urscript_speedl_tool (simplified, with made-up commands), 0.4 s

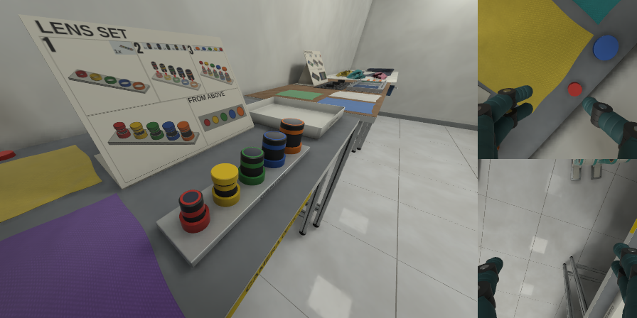R 382 -45 98, 0 100 1, -94 0 34, 126, tips 0 -75 146, 12 74 147, -12 74 147. L -539 65 305, 1 100 0, -99 1 10, 59, tips 0 39 146, 12 -37 147, -12 -37 147. Base. Head 20 32. Camera 210, 0 53 85, 100 0 0

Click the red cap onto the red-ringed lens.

right: speedl(in_tool([0.000, 0.000, 0.000, 0.00, 0.00, 0.00]), a=5)
right: rq_move(0)
right: set_thumb([0.000, 0.000, 0.000])
right: set_index([0.000, 0.000, 0.000])
right: set_middle([0.000, 0.000, 0.000])
left: speedl(in_tool([-0.034, 0.043, 0.052, -0.02, -0.01, -0.70]), a=5)
left: rq_move(135)
left: set_thumb([0.000, 0.000, 0.000])
left: set_index([0.000, 0.000, 0.000])
left: set_middle([0.000, 0.000, 0.000])
set_base([0.000, 0.000, 0.000])
set_head([0.00, 0.00])
